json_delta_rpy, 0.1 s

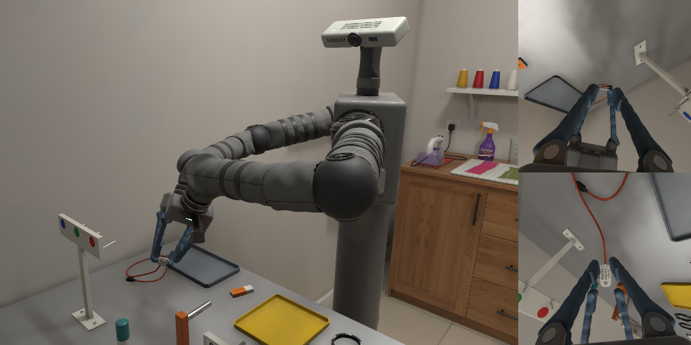R 492 366 112, 16 55 -82, -75 -47 -46, 20. L 461 394 148, 50 -16 -85, 81 44 39, 32. Camera 49 1190 593, 22 -94 -27, -97 -24 1

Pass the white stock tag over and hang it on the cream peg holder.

{"right": {"grip": 0.00}, "left": {"position": {"x": 1.5, "y": -0.6, "z": -3.3}, "rotation": {"roll": 0.1, "pitch": -0.3, "yaw": -0.1}, "grip": 0.25}}
